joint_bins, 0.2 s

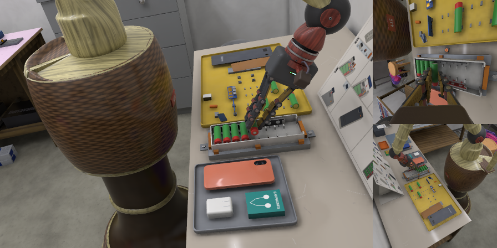R joints 16 37 30 88 -13 58 -100, 437 -169 830, -54 -4 -84, 84 7 -55, 17. Torso joints 257. Camera 435 -822 1314, -20 79 -58, 98 11 -19

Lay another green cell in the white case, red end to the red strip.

127 130 129 127 127 125 130 22 128
